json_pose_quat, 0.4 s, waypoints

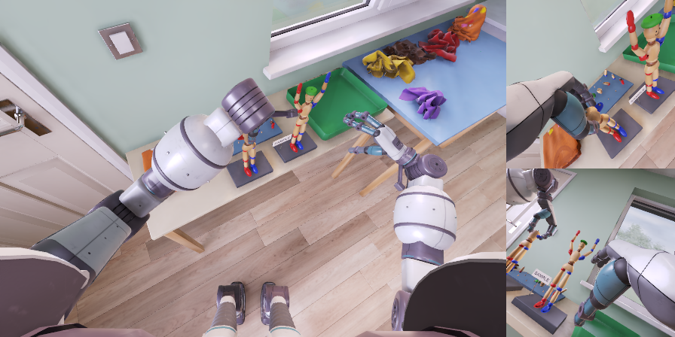R 591 -353 896, 56 66 -50, 33 38 87, 119, tips 21 -14 152, 30 130 154, 6 130 154. L 542 17 973, -2 1 -100, -98 -20 2, 33, tips 22 -30 153, 34 -84 154, 8 -83 154. Base. Camera 123 0 1506, 47 0 -88, 1 -100 0
{"right": {"position": [0.591, -0.353, 0.896], "rotation": [0.169, 0.300, 0.813, 0.470], "gripper": 0.119, "thumb": [0.021, -0.014, 0.152], "index": [0.030, 0.130, 0.154], "middle": [0.006, 0.130, 0.154]}, "left": {"position": [0.542, 0.017, 0.973], "rotation": [0.005, 0.776, -0.631, -0.012], "gripper": 0.033, "thumb": [0.022, -0.030, 0.153], "index": [0.034, -0.084, 0.154], "middle": [0.008, -0.083, 0.154]}, "base": [0.000, 0.000, 0.000]}

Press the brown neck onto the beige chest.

{"right": {"position": [0.591, -0.353, 0.895], "middle": [0.006, 0.130, 0.155]}, "left": {"position": [0.542, 0.017, 0.976], "gripper": 0.040, "thumb": [0.021, -0.027, 0.153], "index": [0.034, -0.088, 0.154], "middle": [0.009, -0.088, 0.155]}}
